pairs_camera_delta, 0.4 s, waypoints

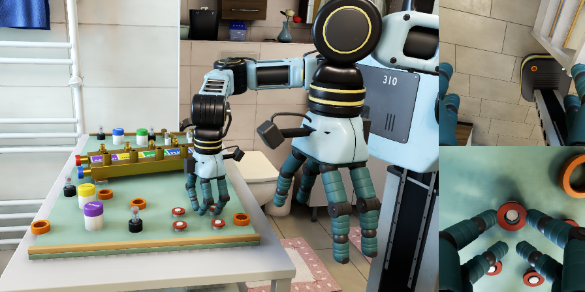R -30 136 867, -4 95 31, 51 29 -81, 24, tips 19 -20 130, 19 20 131, -19 12 128, -19 -12 128. L 122 88 471, -4 95 31, -36 -30 88, 112, tips 19 66 131, 19 -66 131, -19 -66 131, -19 66 131. Base. Camera 432, 4 -95 -31

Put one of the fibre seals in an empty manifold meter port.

R: position x=-17 y=-57 z=+37 grip=-14 thumb thumb_x=+0 thumb_y=+3 thumb_z=+0 index index_x=+0 index_y=-5 index_z=-1 middle middle_x=+0 middle_y=+3 middle_z=+1 ring ring_x=+0 ring_y=-3 ring_z=+1 | L: position x=+0 y=+0 z=+0 rotation rx=-0.1 ry=+0.0 rz=+0.0 | base forward=+0 left=+0 turn_left=+0.0
